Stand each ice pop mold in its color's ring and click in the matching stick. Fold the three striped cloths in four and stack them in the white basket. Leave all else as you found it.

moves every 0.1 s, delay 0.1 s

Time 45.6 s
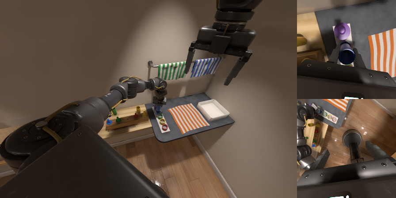C544 R545543320500600500582500443110e561483259 L524670404503597526599501487037e472581358 E535544

L500506499
L501506499
L501506500
L500506500
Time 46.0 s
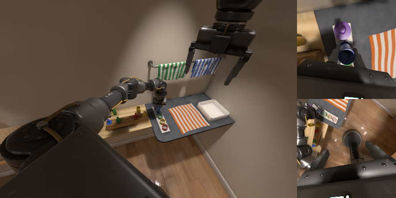C544 R545543320500600500582500443110e562483259 L524672403503597525599501487037e473582358 E535544

L499506500
L499506500
L500506500
L500506499501500499500
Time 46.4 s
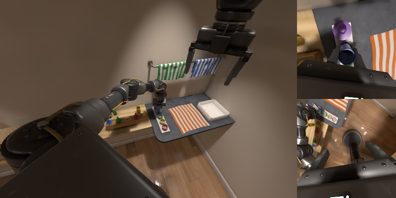C544 R545543320500600500582500443110e562483259 L524675403503597525599501487037e474584357 E535544

L500506499
L500505500
L500505500
L500506500
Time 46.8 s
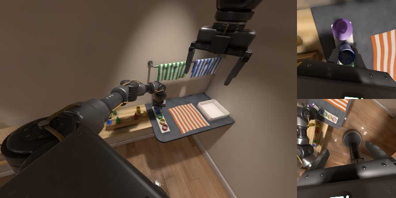C544 R545543320500600500582500443110e562483259 L524677403504596526599500487037e473585357 E535544

L500506500
L500506500
L500506499
L500505499
